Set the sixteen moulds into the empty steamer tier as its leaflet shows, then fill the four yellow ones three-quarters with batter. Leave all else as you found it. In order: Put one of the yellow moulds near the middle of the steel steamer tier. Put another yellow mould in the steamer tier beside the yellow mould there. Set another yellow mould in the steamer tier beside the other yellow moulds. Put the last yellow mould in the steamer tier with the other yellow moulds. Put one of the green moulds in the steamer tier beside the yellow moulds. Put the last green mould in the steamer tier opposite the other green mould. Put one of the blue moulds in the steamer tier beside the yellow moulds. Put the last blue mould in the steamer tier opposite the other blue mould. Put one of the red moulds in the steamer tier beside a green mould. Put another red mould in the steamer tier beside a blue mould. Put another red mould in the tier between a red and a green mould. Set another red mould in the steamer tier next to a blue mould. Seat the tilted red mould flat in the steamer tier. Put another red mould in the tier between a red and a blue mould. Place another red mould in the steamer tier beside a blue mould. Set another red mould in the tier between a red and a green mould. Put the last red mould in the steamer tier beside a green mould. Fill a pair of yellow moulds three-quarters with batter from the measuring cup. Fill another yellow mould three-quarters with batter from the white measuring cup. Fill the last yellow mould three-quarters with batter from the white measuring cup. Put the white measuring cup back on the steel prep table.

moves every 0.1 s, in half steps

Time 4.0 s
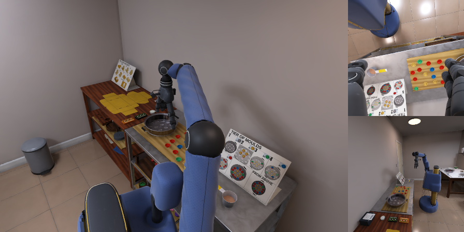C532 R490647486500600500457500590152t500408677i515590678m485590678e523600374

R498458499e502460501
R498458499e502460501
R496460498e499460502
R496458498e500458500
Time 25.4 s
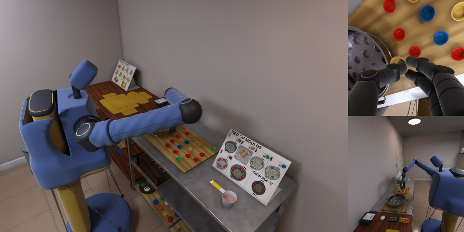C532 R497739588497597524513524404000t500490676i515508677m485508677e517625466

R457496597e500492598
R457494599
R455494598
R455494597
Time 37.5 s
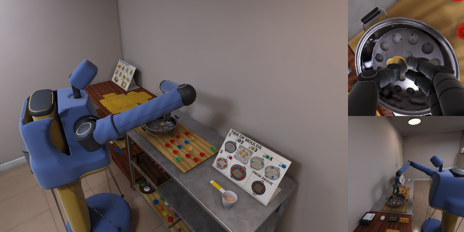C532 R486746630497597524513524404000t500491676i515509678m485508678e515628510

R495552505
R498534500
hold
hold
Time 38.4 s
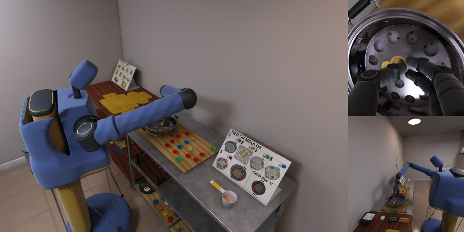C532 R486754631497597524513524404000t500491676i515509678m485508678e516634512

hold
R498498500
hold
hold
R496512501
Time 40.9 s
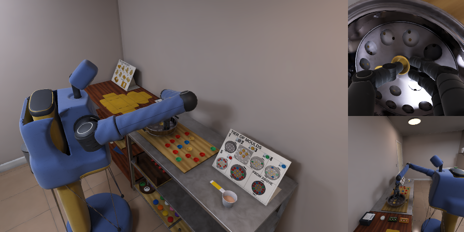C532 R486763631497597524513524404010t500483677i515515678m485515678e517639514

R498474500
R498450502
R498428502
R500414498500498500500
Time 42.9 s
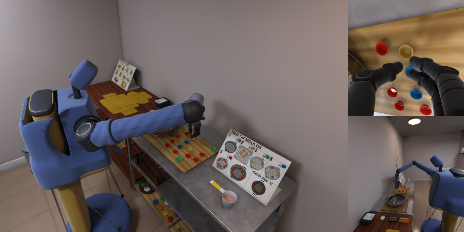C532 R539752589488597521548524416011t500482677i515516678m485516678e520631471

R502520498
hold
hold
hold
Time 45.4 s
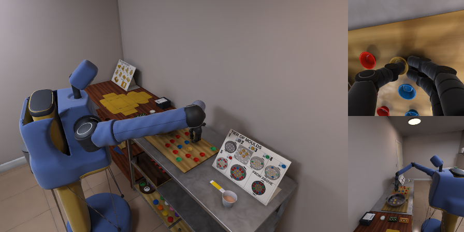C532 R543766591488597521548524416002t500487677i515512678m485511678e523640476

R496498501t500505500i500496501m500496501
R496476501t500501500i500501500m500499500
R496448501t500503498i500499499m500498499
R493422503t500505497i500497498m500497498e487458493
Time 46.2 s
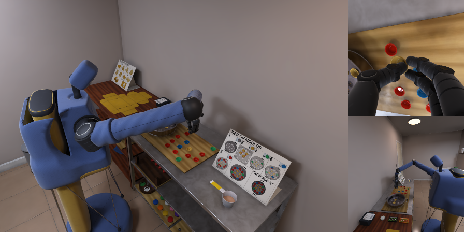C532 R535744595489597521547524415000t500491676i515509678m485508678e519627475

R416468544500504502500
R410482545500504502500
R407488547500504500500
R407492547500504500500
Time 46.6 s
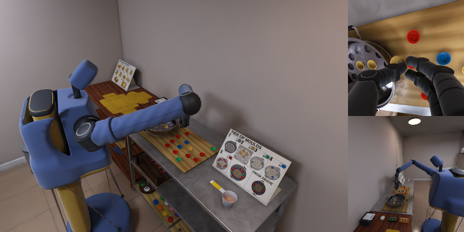C532 R516740605490597522545524414000t500491676i515509678m485508678e517625482

R409492547500504500500e496498546
R409494547500504502500e495496550
R409494547500504502500e494498552
R409494547500504500500e494502552
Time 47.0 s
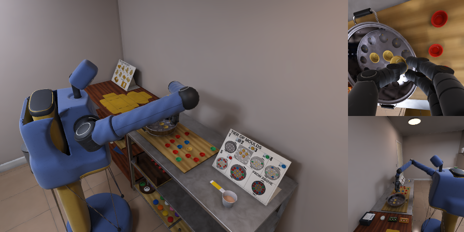C532 R497739616490597522542524412000t500491676i515509678m485508678e516623493

R407494547500504500500e491502557
R407494547500504500500e489500559
R409496547500504500500e488502561
R412510546e490510561
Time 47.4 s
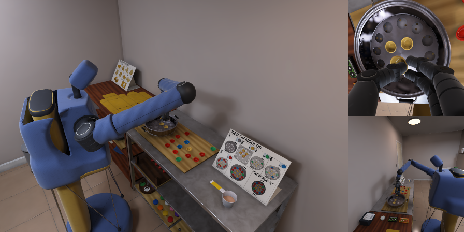C532 R478738626491597522539523411000t500491676i515509678m485508678e513622507

R419526541502502502500e490520563
R444548528
R470562516500502500500
R487560505
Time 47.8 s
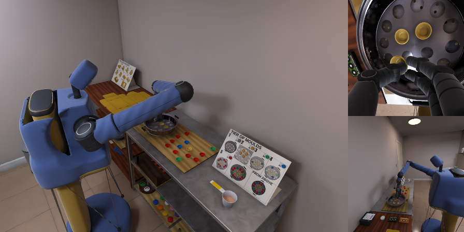C532 R466748632491597522537524410000t500491676i515509678m485508678e512628519

R496542501
R498522500
hold
hold
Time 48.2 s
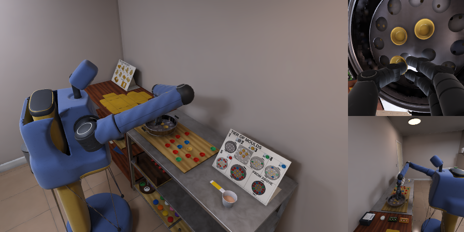C532 R465754632491597522537524410000t500491676i515509678m485508678e513632520

hold
R496512501
R495526503
R495530503
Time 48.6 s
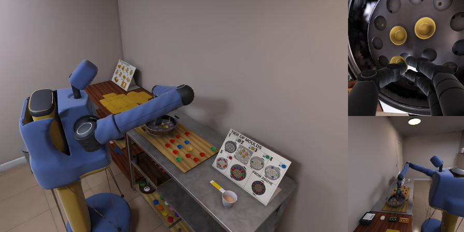C532 R465757633491597522537524410000t500491676i515509678m485508678e513634522

R495528503
R496522501
R498516500
R498508500
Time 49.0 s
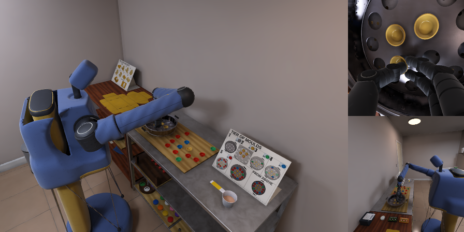C532 R465762633491597522537524410000t500491676i515509678m485508678e514638523

hold
Rt500503499m500496498
hold
Rm500497498
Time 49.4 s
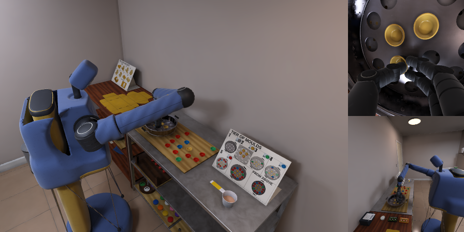C532 R465763633491597522537524410000t500490676i515509678m485508678e514638523

Rt500501500i500499500m500499500
Rt500499500i500501500m500501501
Rt500498500i500502500m500503501
Rt500497500i500504500m500504500
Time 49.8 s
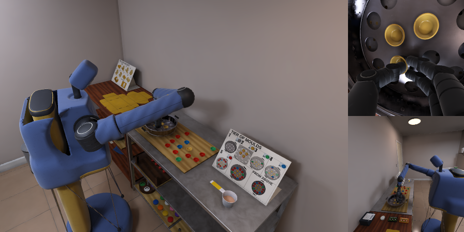C532 R465763633491597522537524410000t500489677i515510678m485509679e514638523

Rt500496500i500505500m500505500
Rt500495500i500505500m500506500
hold
hold
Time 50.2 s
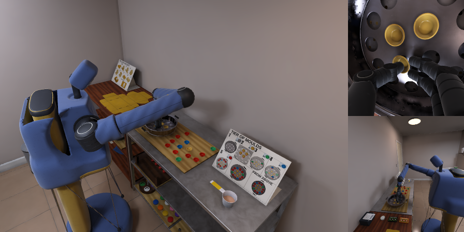C532 R465763633491597522537524410009t500484677i515515678m485515679e514638523

Rt500499500
R498496502
R498476502e497484495
R498450502e495466487
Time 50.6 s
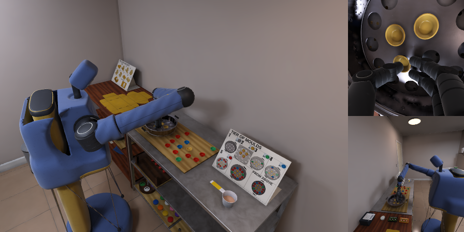C532 R465761633491597522537524410011t500483677i515516678m485516679e513636523

R498424500e492456480
R501412496500498500500e492450472
R517414481500496500500e496450454
R533426462500496500500
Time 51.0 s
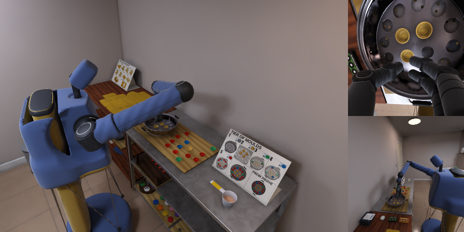C532 R466744631491597522539524411011t500483677i515516678m485516679e512625516

R550454444500494500500
R563482430500494500500
R568500427498494502500
R568504427498494502500e515504415
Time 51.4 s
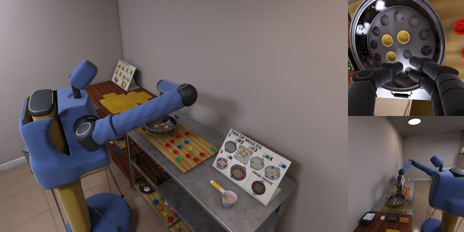C532 R479738617490597522542525413011t500483677i515516678m485516679e515623497

R566502427498492500500
R566500427500492498500
R566502427500492500500
R566504425498492500500e504506421
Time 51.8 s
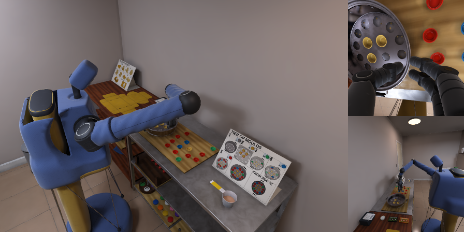C532 R494739600488597522547525415011t500483677i515516678m485516679e517624478

R568504425498494500500e501504424
R565502429498494500500e500506426
R566502427498492500500e498508428
R568502427498492498500e495508431
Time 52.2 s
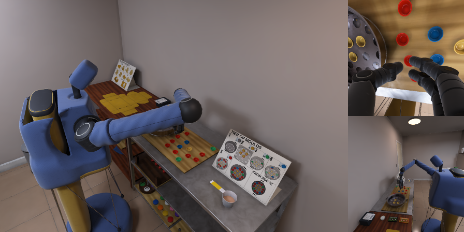C532 R509740583487597521552525418011t500483677i515516678m485516679e517625461

R566504427500494498500e494510435
R566506427500494500500
R565512429498494500500
R563522432498494500500
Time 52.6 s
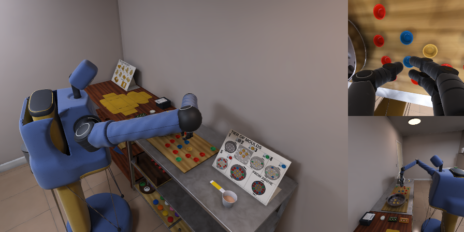C532 R524743567486597520556525421011t500483677i515516678m485516679e515627447

R552534442498494498500
R539542454498496498500e501522476
R525542473e504520491
R511536486500498500500
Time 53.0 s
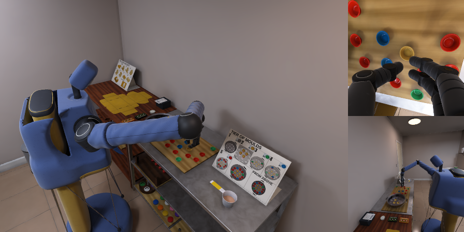C532 R534751557485597519558524422011t500483677i515516678m485516679e515632441

R501520496
hold
hold
R502514509
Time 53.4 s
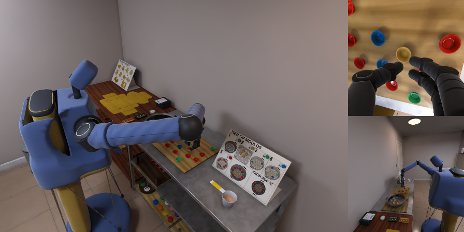C532 R534754556485597520559525423011t500483677i515516678m485516679e516633441

R509532514
R509542512
R504540509
R497534503
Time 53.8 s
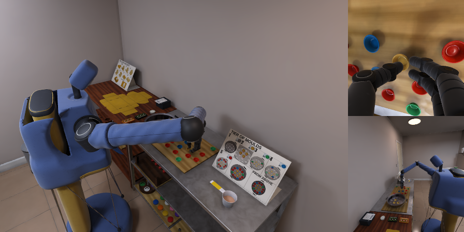C532 R536763558485597519559525423011t500483677i515516678m485516679e518638445

R495522503500500498500
R498510502
R498502502m500501500
hold
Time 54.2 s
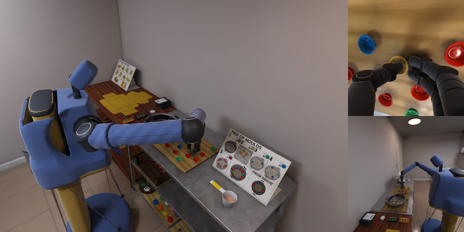C532 R536766558485597519559524423009t500483677i515514677m485515677e519640445

Ri500502501
Rt500504500i500498501m500498501
Rt500505500i500497501m500497501
Rt500505500i500497501m500497501
Rt500505500i500496501m500496501
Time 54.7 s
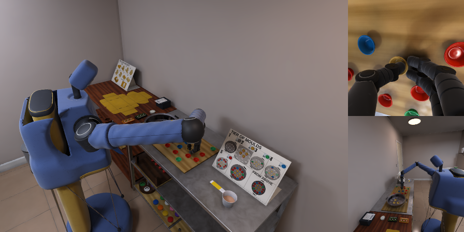C532 R536766558486597519559524423000t500488677i515511678m485511678e519640445

R495496503t500505500i500496500m500496500
R495472503t500501499i500499500m500499500
R495442503t500503498i500498499m500498499e489466495
R492414506500496500500t500504497i500497498m500497498e484452498
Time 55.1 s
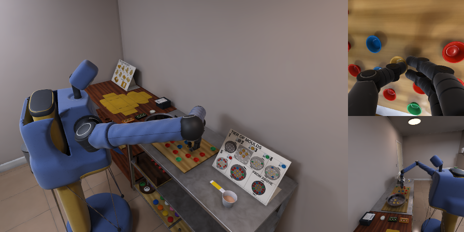C532 R536758559485597520559524423000t500490676i515509678m485509678e518636444

R482404516500492500500t500505498
R462416539498488500500
R445436559498484500500
R432458573500482502500i500497499
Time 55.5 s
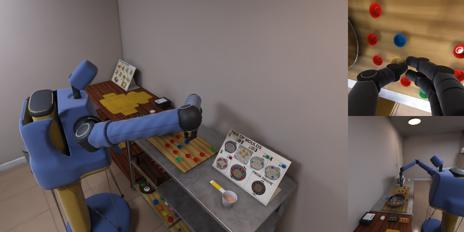C532 R527742568484597518567524429000t500491676i515509677m485509677e515626450

R426472580500482502500e504480571
R425484579500482500500e503482579
R423490579500482500500e503488579
R420492580500480500500e504494583
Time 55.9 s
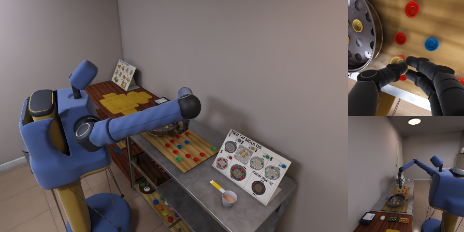C532 R511739586482597515576523439000t500491676i515509677m485509677e516622466

R422492581500480500500e501494586
R424494581502480500500e497496585
R424494581502480502500e495498587
R424492581502482502500e492498588
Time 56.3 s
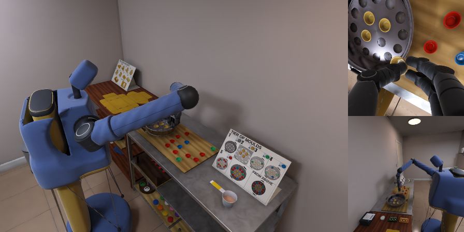C532 R495738604479597512584524452000t500491676i515509677m485509677e515619486

R422494581500484500500
R423504577500484500500
R428516574502486500500
R449544554502490500500
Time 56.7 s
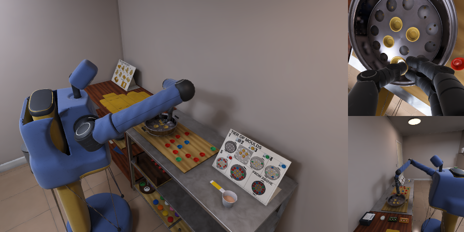C532 R480741620478597509589524461000t500491676i515509677m485509677e512619507

R470566532502494500500
R485564513
R495548503
R498524500
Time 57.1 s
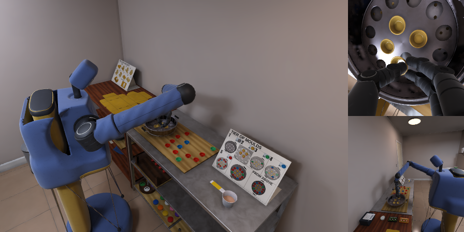C532 R477754623477597509590524463000t500491676i515509677m485509677e513628514

Re499502504
R496498501
hold
R498498500
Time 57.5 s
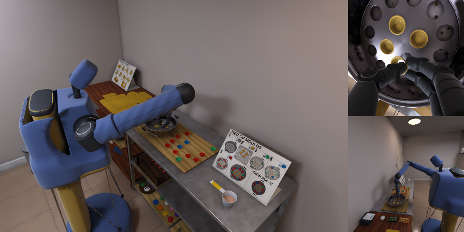C532 R477754623478597509590524463000t500491676i515509677m485509677e513628514

hold
R500498500
R500498500
hold
R498498500
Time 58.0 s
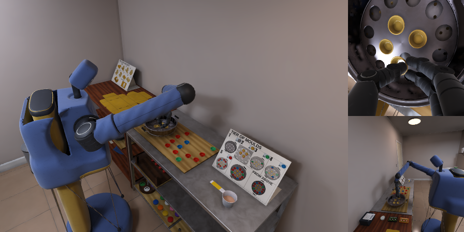C532 R478754622478597510590524463000t500491676i515509677m485509677e513628514

hold
hold
R496510501
R491524502
R491530504
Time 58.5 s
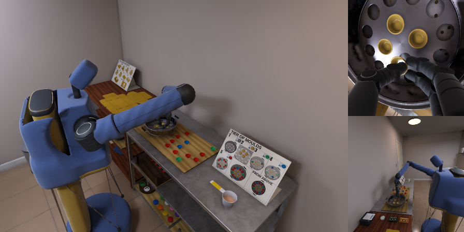C532 R477757622477597509590524463000t500491676i515509677m485509677e514629515

R495530503
R496524501
R496516501
R498506502
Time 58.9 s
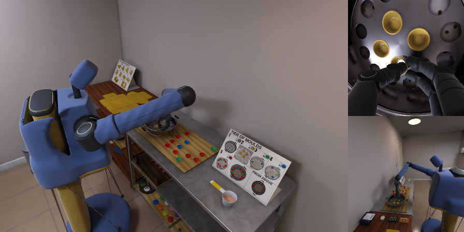C532 R476762623477597509590524463000t500491676i515509677m485509677e515633516

R498502500
hold
hold
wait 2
R497498503
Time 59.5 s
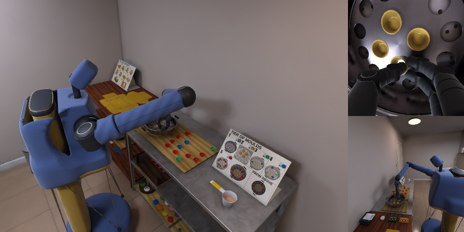C532 R477763623478597510590524463000t500491676i515509677m485509677e515633516

R495498503
hold
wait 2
Rt500501500i500498500m500498500
Rt500501500i500499500m500499500
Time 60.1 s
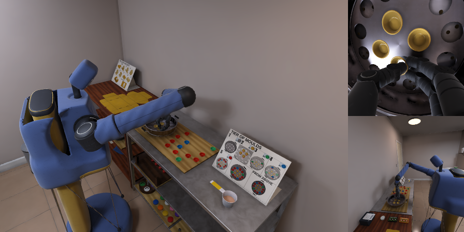C532 R476763623478597510590524463000t500491676i515509678m485509677e515633517

Rt500499500i500502500m500502500
Rt500497500i500503500m500503500
Rt500496500i500504500m500504500
Rt500495500i500505500m500505500
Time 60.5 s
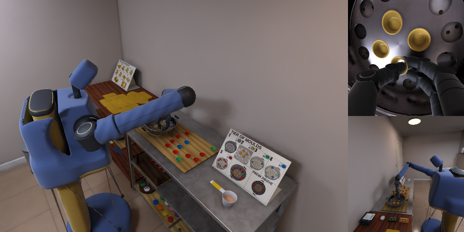C532 R476763623478597510590524463002t500488676i515512678m485512678e515633517

Rt500496500
Rt500497500
Rt500498500
Ri500501500
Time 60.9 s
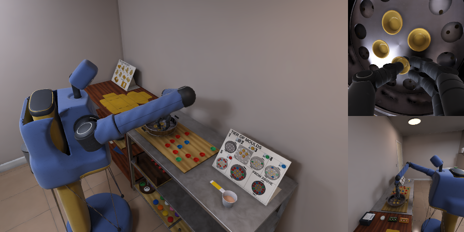C532 R476763623478597510590524463009t500483676i515515678m485515678e515633517

R498484502
R498458502
R498430500
R499410496498504500500
